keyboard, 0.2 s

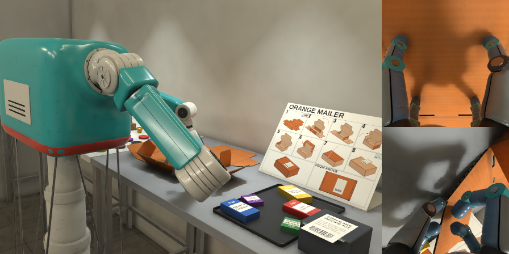R 86 433 1102, 36 76 53, 54 -64 55, 7, tips 0 -1 124, 19 0 91, 0 19 91, -19 0 91. L -9 436 1289, 0 100 0, 0 0 100, 126, tips 0 72 123, 73 0 123, 0 -73 123, -73 0 123. Base. Camera 448, 1 21 98, 100 -4 0

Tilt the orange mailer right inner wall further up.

R> a5 r2 w5 i2 j2 x1 L> x10
